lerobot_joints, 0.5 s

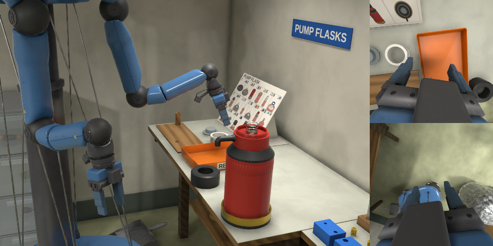R joints 15 -7 117 1 -101 -6, 412 -303 115, 17 -3 -99, -15 -99 0, 60. L joints 35 7 107 3 -95 -5, 464 474 157, 31 15 -94, 48 -87 1, 86. Torso joints 687. Base. Camera 1055 -1155 735, -41 85 -33, 90 44 2
{"right_j1.pos": 15.4, "right_j2.pos": -6.6, "right_j3.pos": 117.0, "right_j4.pos": 1.0, "right_j5.pos": -100.7, "right_j6.pos": -6.4, "right_grip.pos": 64, "left_j1.pos": 35.3, "left_j2.pos": 7.4, "left_j3.pos": 107.1, "left_j4.pos": 2.9, "left_j5.pos": -94.7, "left_j6.pos": -5.4, "left_grip.pos": 92, "t1.pos": 687.5, "forward.pos": 0.0, "left.pos": 0.0, "turn_left.pos": 0.0}

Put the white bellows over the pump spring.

{"right_j1.pos": 15.4, "right_j2.pos": -6.6, "right_j3.pos": 117.0, "right_j4.pos": 1.0, "right_j5.pos": -100.6, "right_j6.pos": -6.4, "right_grip.pos": 64, "left_j1.pos": 47.5, "left_j2.pos": 10.7, "left_j3.pos": 93.1, "left_j4.pos": 1.8, "left_j5.pos": -88.0, "left_j6.pos": -5.5, "left_grip.pos": 100, "t1.pos": 687.5, "forward.pos": 0.0, "left.pos": -0.1, "turn_left.pos": 0.0}
